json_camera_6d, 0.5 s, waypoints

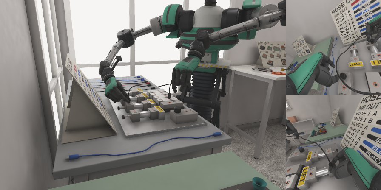R -72 21 889, 71 71 4, -21 27 -94, 0, tips 16 37 124, 17 59 126, 7 45 62, -10 43 56, -22 42 51. L 142 -24 768, -9 96 27, 70 -14 70, 14, tips 15 -26 124, 15 -68 126, 7 -44 74, -10 -40 66, -21 -39 60. Base. Camera 365, 0 -95 -31
{"right": {"position": [-0.072, 0.021, 0.889], "rotation": [0.677, -0.654, -0.338, -0.210, 0.268, -0.940], "gripper": 0.000, "thumb": [0.016, 0.037, 0.124], "index": [0.017, 0.059, 0.126], "middle": [0.007, 0.045, 0.062], "ring": [-0.010, 0.043, 0.056], "little": [-0.022, 0.042, 0.051]}, "left": {"position": [0.142, -0.024, 0.768], "rotation": [-0.708, -0.251, 0.660, 0.701, -0.136, 0.700], "gripper": 0.014, "thumb": [0.015, -0.026, 0.124], "index": [0.015, -0.068, 0.126], "middle": [0.007, -0.044, 0.074], "ring": [-0.010, -0.040, 0.066], "little": [-0.021, -0.039, 0.060]}, "base": [0.000, 0.000, 0.000]}

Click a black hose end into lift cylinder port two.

{"right": {"position": [-0.070, 0.032, 0.895], "rotation": [0.680, -0.648, -0.343, -0.207, 0.280, -0.938], "gripper": 0.000, "thumb": [0.019, 0.065, 0.111], "index": [0.022, 0.028, 0.111], "middle": [0.006, 0.045, 0.062], "ring": [-0.010, 0.043, 0.056], "little": [-0.021, 0.042, 0.050]}, "left": {"position": [0.142, -0.024, 0.767], "rotation": [-0.707, -0.256, 0.659, 0.702, -0.145, 0.698], "gripper": 0.014, "thumb": [0.015, -0.026, 0.124], "index": [0.015, -0.068, 0.126], "middle": [0.007, -0.044, 0.074], "ring": [-0.010, -0.040, 0.065], "little": [-0.021, -0.039, 0.059]}, "base": [0.000, 0.000, 0.001]}
